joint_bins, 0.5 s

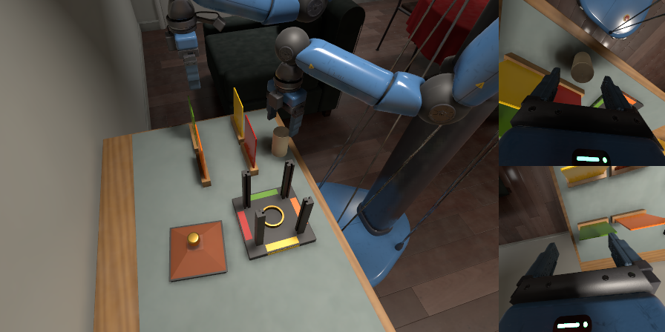R joints -1 32 78 0 -109 1, 615 -210 227, 0 0 -100, 0 100 0, 94. L joints -41 10 92 0 -103 65, 396 -60 129, 0 0 -100, -41 91 0, 78. Torso joints 845. Base. Camera 632 480 661, -16 -61 -78, -97 25 0

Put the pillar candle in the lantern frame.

128 128 128 128 128 128 255 128 127 118 128 139 128 211 128 128 128 128
